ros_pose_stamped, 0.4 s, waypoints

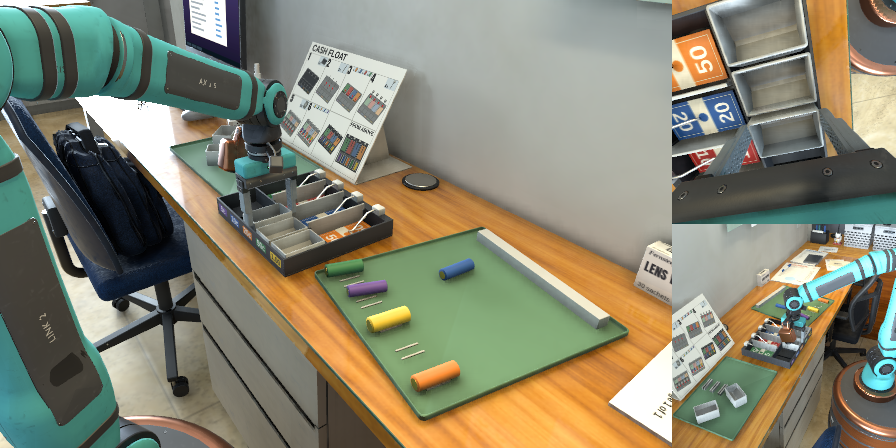R 430 314 60, 1 -5 -100, -98 -20 0, 87. Camera 199 -577 561, 34 80 -50, 92 -39 0
pose: {position: {x: 0.4304, y: 0.3139, z: 0.0603}, orientation: {x: 0.775, y: -0.631, z: 0.021, w: 0.015}}
gripper: {position: 0.0870}

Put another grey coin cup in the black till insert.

pose: {position: {x: 0.4314, y: 0.3113, z: 0.0523}, orientation: {x: 0.776, y: -0.631, z: 0.002, w: -0.002}}
gripper: {position: 0.0770}
